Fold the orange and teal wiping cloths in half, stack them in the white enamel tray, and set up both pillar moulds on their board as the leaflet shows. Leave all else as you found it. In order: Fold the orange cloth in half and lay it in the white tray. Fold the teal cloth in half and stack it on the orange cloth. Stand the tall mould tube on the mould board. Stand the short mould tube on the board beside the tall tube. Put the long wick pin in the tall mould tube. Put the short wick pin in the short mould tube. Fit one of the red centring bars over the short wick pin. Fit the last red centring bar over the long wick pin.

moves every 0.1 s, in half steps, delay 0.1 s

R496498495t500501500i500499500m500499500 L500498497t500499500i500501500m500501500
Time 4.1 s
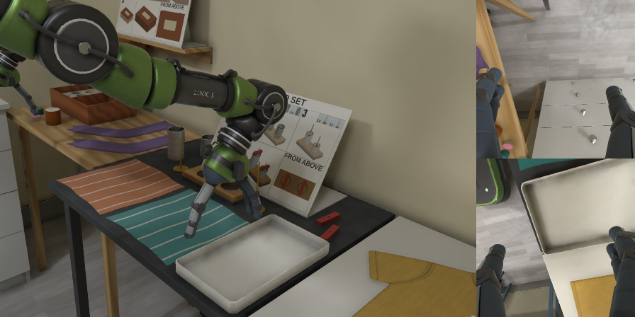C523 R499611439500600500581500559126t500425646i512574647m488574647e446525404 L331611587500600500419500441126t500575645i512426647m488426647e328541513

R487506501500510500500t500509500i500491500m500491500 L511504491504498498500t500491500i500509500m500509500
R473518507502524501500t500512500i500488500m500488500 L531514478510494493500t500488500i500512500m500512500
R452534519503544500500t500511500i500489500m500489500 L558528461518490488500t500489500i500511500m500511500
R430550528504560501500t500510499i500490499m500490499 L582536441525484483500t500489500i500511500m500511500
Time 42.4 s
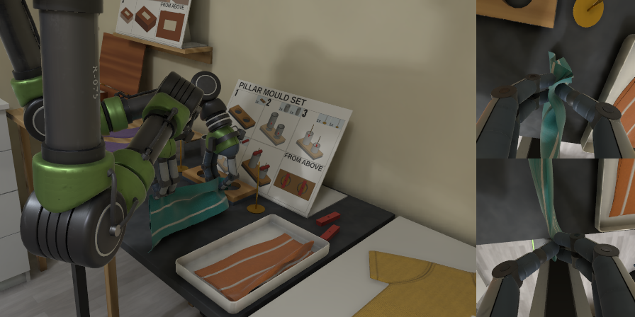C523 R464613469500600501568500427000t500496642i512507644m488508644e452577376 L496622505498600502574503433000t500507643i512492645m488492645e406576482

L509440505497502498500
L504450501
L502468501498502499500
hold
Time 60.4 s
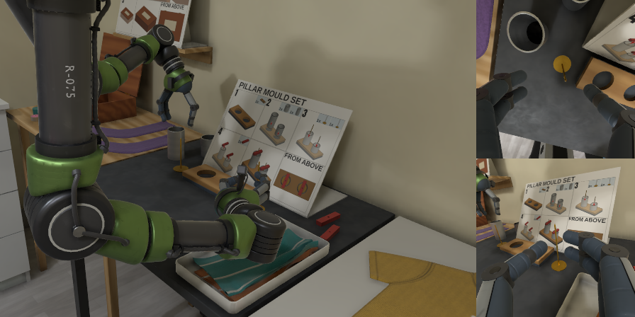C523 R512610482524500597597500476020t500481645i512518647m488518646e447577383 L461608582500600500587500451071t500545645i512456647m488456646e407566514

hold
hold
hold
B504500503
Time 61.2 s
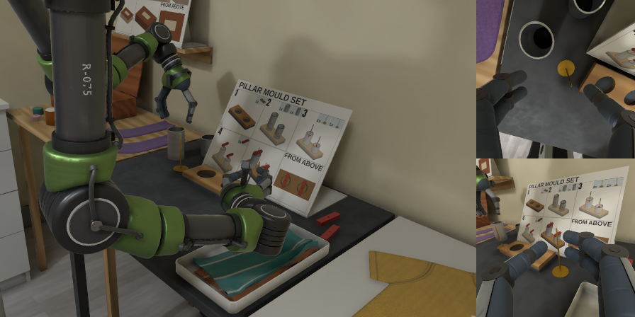C523 R515609493519499598598500481020t500481645i512518647m488518646e456577392 L459607590500600500590500456071t500545645i512456647m488456646e409566521

B533505524
B520503515
hold
hold
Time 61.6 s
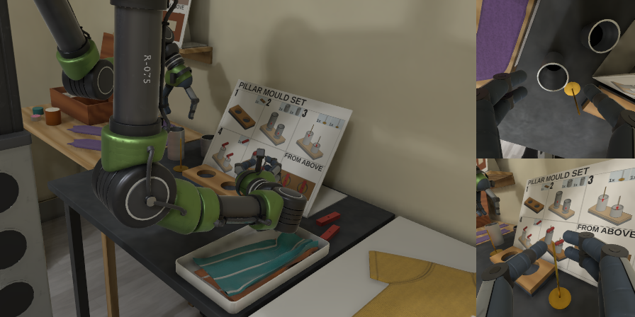C523 R519611508514501599599500486020t500481645i512518647m488518646e463577401 L458609602500600499592500460071t500545645i512456647m488456646e410567528

hold
hold
hold
hold
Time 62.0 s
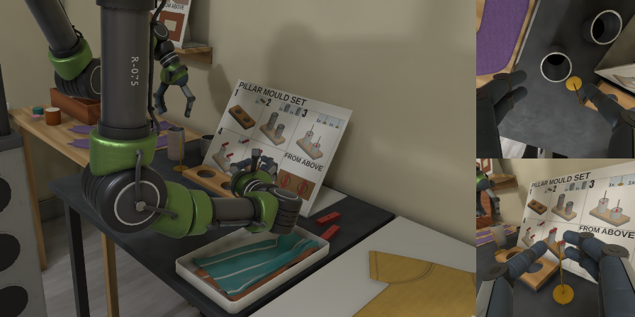C523 R518610505514500599599500486020t500481645i512518647m488518646e463577401 L457608600500600500592500460071t500545645i512456647m488456646e410566528

hold
hold
hold
R497496494
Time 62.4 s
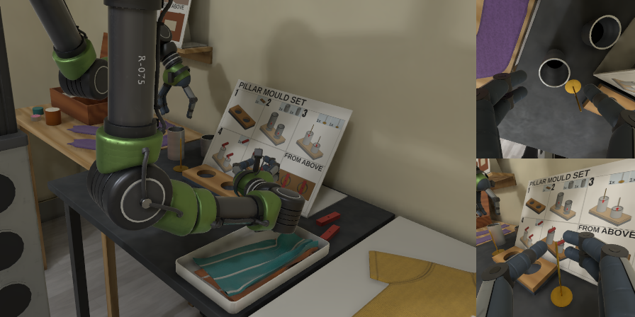C523 R518610506514500599599500486020t500481645i512518647m488518646e463577401 L457608601500600500592500460071t500545645i512456647m488456646e410567528

hold
hold
hold
L499516499
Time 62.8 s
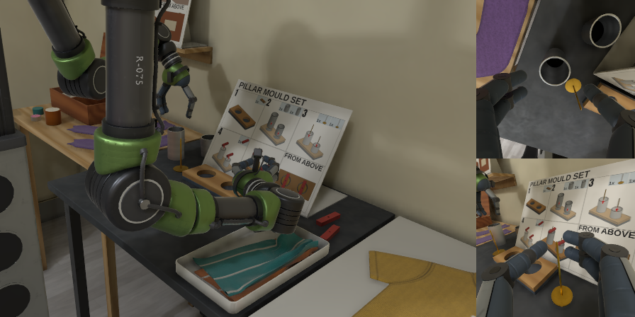C523 R518610506514500599599500486020t500481645i512518647m488518646e463577401 L457608601500600500592500460071t500545645i512456647m488456646e410566528

L499534499
L497552497
L500560500
L500560500
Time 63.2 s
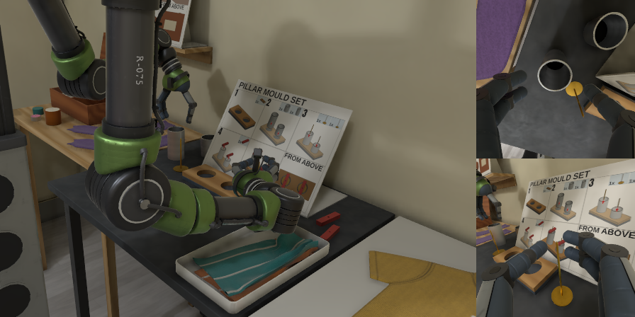C523 R518610506514500599599500486020t500481645i512518647m488518646e463577401 L457615601500600500592500460071t500545645i512456647m488456646e410567528

L500558500t500496500i500504500m500504500
L499550499t500495500i500505500m500505500
L499540496t500495500i500505500m500505500
L499526496t500495500i500505500m500505500
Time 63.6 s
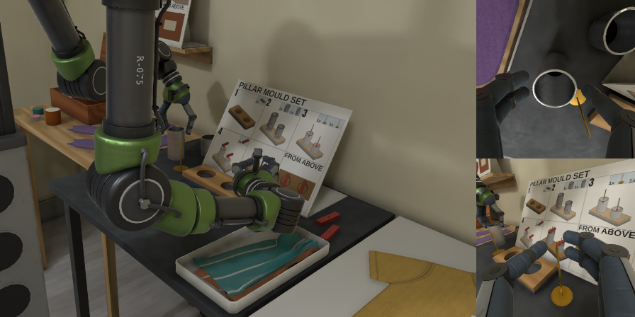C523 R518610506514500599599500486020t500481645i512518647m488518646e463577401 L457624601500600500592500460063t500541645i512460647m488460646e410567527

Lt500495500i500505500m500505500
Lt500495500i500505500m500505500
Lt500495500i500505500m500505500
Lt500495500i500505500m500505500
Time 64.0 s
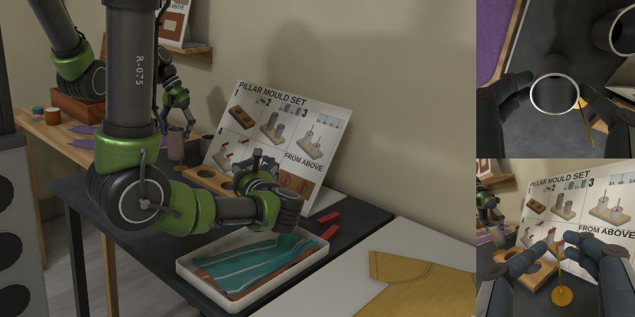C523 R518610506514500599599500486020t500481645i512518647m488518646e463577401 L457626601500600500592500460053t500535645i512466647m488466646e410567527

Lt500499500i500505500m500505500
L499492499t500498500i500501500m500501500
L500486500t500494499i500504499m500504499
L500474500t500489498i500506499m500506499
L501466499t500488497i500508498m500508498
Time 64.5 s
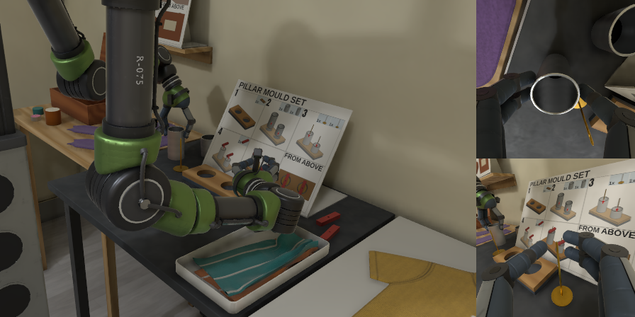C523 R518610506514500599599500486020t500481645i512518647m488518646e463577401 L457625601500600500592500460050t500534646i512467647m488467647e410567527

L500470497t500488497i500509498m500509498
L500480497m500510498
Lt500489498
hold
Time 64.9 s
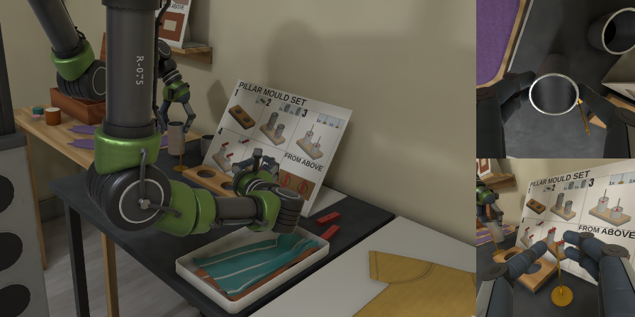C523 R518610506514500599599500486020t500481645i512518647m488518646e463577401 L457621601500600500592500460048t500533645i512467646m488467646e410567527

hold
L510476487
L525456474501498499500
L551442447503500497500
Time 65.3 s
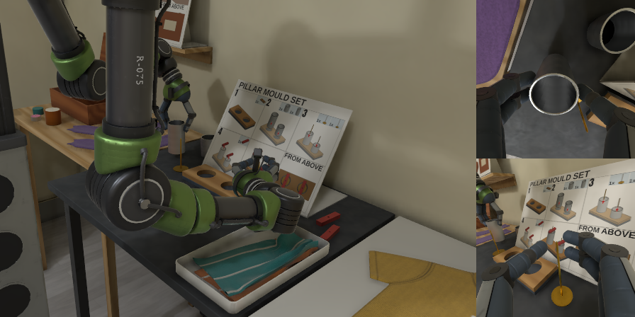C523 R518610506514500599599500486020t500481645i512518647m488518646e463577401 L459618600500600500592500460048t500533645i512468646m488467646e410567526

L573446421503500497500
L586458399503500497500
L588470385
L581482375
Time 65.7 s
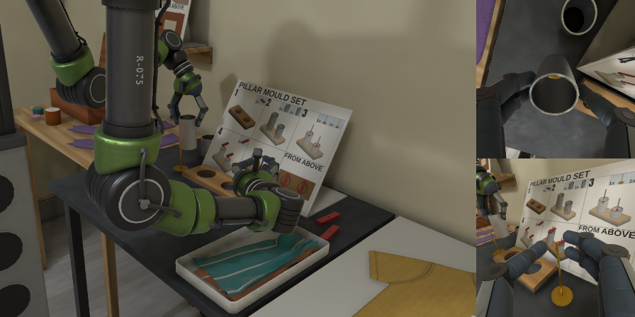C523 R518610506514500599599500486020t500481645i512518647m488518646e463577401 L471611586501600502592499460048t500533645i512468646m488467646e412571518

L571492368500500500500
L560508369499500501500
L548520375499500504500
L536534402
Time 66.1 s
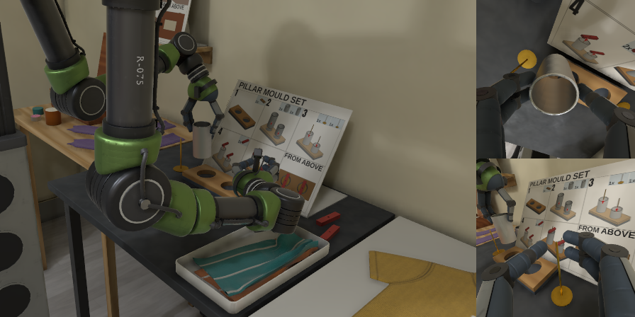C523 R518610506514500599599500486020t500481645i512518647m488518646e463577401 L482612565500600502592501461048t500533645i512468646m488467646e411574507

L523540433497500503500
L511532466
hold
hold
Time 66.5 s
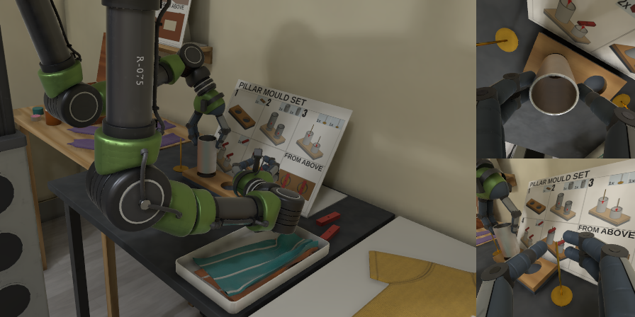C523 R518610506514500599599500486020t500481645i512518647m488518646e463577401 L485617557499600501592502461048t500533645i512468646m488467646e410575502

hold
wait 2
L499502499
L499506499
L497512500
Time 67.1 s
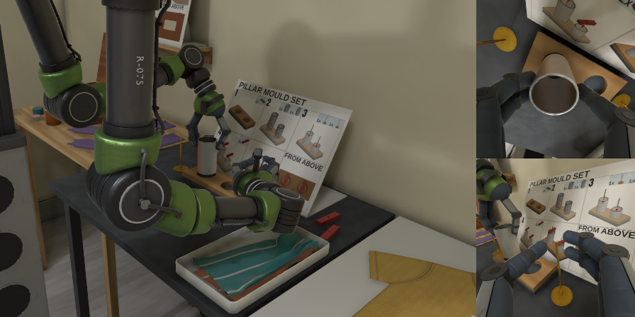C523 R518610506514500599599500486020t500481645i512518647m488518646e463577401 L485617557499600501592501461048t500533645i512468646m488467646e410575502

L497512500
L497514500
L499514499
L499514499
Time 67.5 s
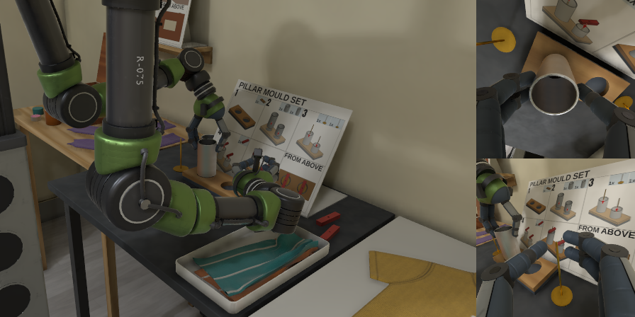C523 R518610506514500599599500486020t500481645i512518647m488518646e463577401 L485620557499600500592501460048t500533645i512468646m488467646e410575502

L499512499
L499512499
hold
hold
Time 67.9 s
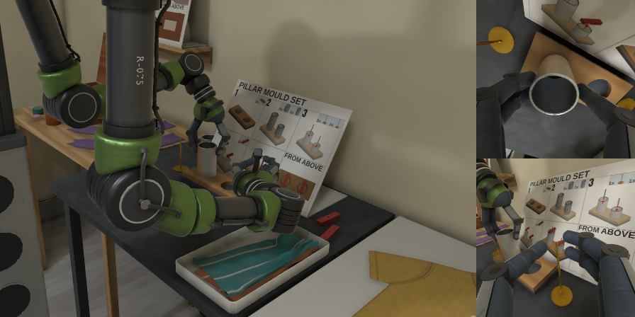C523 R518610506514500599599500486020t500481645i512518647m488518646e463577401 L485622557499600500592501461048t500533645i512468646m488467646e409575502

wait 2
L499500499t500495499i500505499m500505499
Lt500501500i500501500m500501500
Lt500501500i500498500m500498500
Lt500502500i500497500m500497500
Lt500503500i500496500m500496500
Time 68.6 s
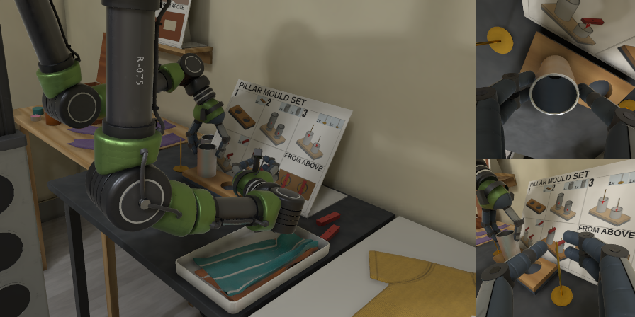C523 R518610506514500599599500486020t500481645i512518647m488518646e463577401 L485623557499600501592501460052t500535645i512466647m488465646e409575502

Lt500508500i500493500m500493500
Lt500507500m500495500
Li500496500
hold
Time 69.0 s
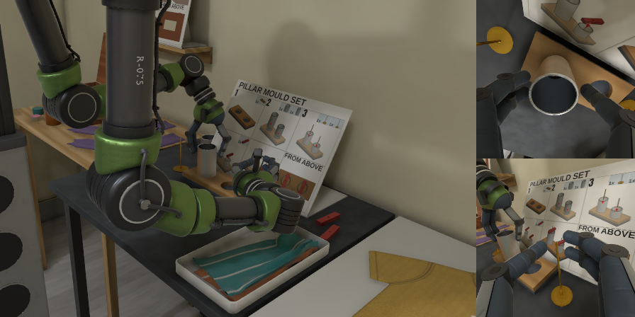C523 R518610506514500599599500486020t500481645i512518647m488518646e463577401 L485623557499600501592501460066t500542645i512459647m488459646e409575502

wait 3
L499486499
L499466499
L499448499t500503500i500497500m500497500
L497442500500498500500
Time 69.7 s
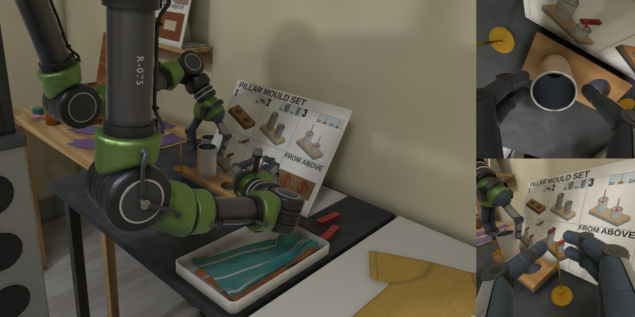C523 R518610506514500599599500486020t500481645i512518647m488518646e463577401 L485619557499600501592501460067t500543645i512459647m488459646e410575502

L492442517499494499500
L480442544499488496500
L469450576497482494500
L458464601496476493500
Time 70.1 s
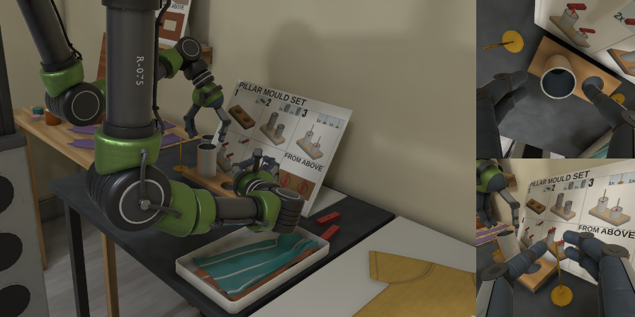C523 R518610506514500599599500486020t500481645i512518647m488518646e463577401 L483610563501600500594499465071t500545645i512457647m488457646e411574505

L453480615494472494500
L453492624494470494500
L456502627494470494500
L463510628496470496500
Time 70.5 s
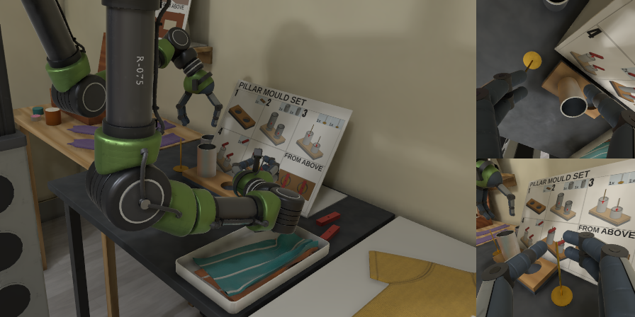C523 R518610506514500599599500486020t500481645i512518647m488518646e463577401 L476608582504600496598495481071t500545645i512457647m488457646e412572515

L478520626497472497500
L500532622500472500500
L526546606503478506500
L551560580506486508500
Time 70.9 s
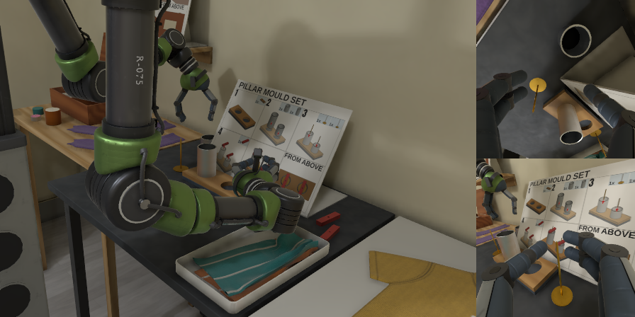C523 R518610506514500599599500486020t500481645i512518647m488518646e463577401 L474613602506600495600494497071t500545645i512457647m488457646e415565528

L559564548509494508500
L551558522509498508500
L534544505
L517524497506500503500
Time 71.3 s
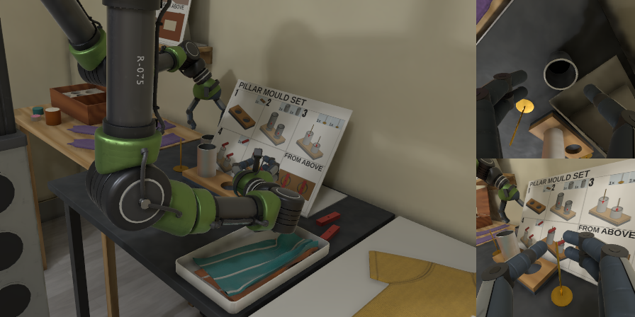C523 R518610506514500599599500486020t500481645i512518647m488518646e463577401 L483622609501600499600499499071t500545645i512457647m488457646e422560535

hold
hold
hold
hold
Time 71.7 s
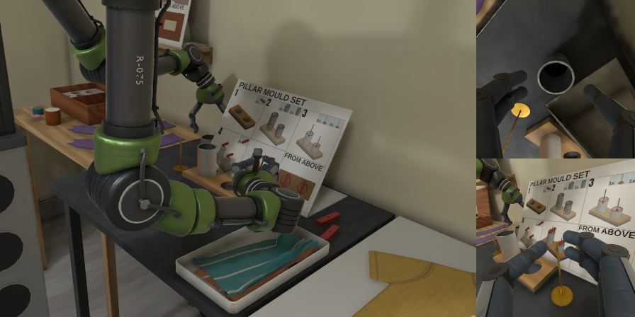C523 R518610506514500599599500486020t500481645i512518647m488518646e463577401 L483624609500600500600500499071t500545645i512457647m488457646e422560534

L501514499
L501528499500502500500
L501540499
L500544500t500495500i500504500m500504500
L499542499i500505500m500505500
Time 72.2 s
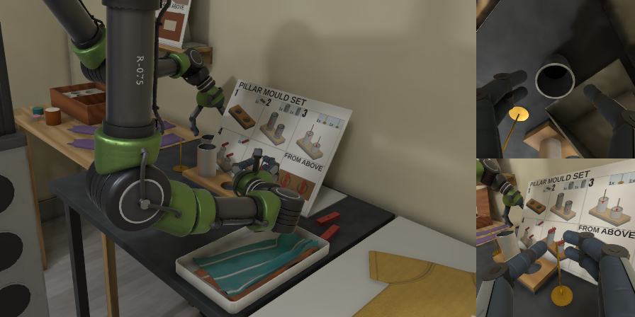C523 R518610506514500599599500486020t500481645i512518647m488518646e463577401 L484629609500600500600500498071t500545645i512457647m488457646e423559535

L499536499t500494500i500505500m500505500
Lt500495500i500505500m500505500
L499510499t500495500i500505500m500505500
Lt500495500i500505500m500505500
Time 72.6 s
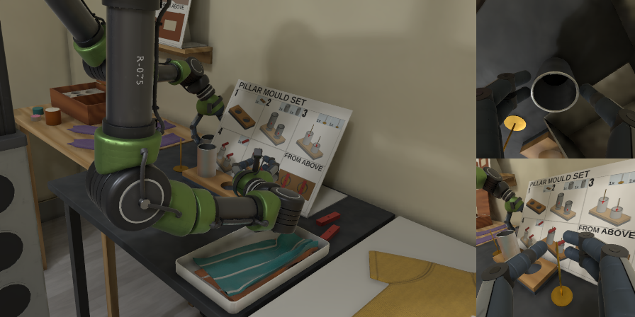C523 R518610506514500599599500486020t500481645i512518647m488518646e463577401 L484634609500600500600500498059t500538645i512463647m488462646e423558537

Lt500495500i500505500m500505500
Lt500495500i500505500m500505500
Lt500501500i500505500m500505500
L500494497t500497500i500502500m500502500
L500488497t500492499i500504499m500504499
